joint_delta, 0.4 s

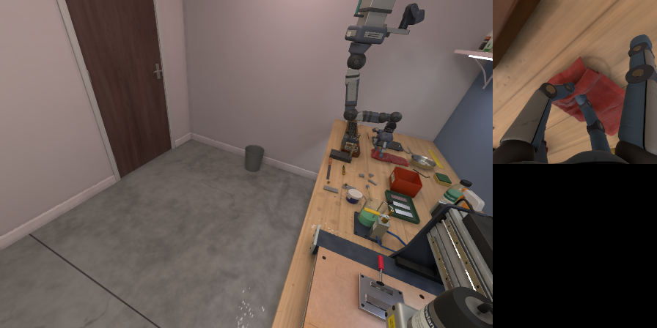R joints 25 8 99 0 -107 -6, 314 -149 849, 0 0 -100, 94 -33 0, 3, tips 0 -9 147, 102 0 139, -1 10 148, -96 0 142. Torso joints 538. Base. Camera -706 -1451 1503, 5 83 -56, 100 1 10

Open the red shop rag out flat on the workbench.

R500500500500500500532t500483499i513500490m501515498r481500487 B500500500
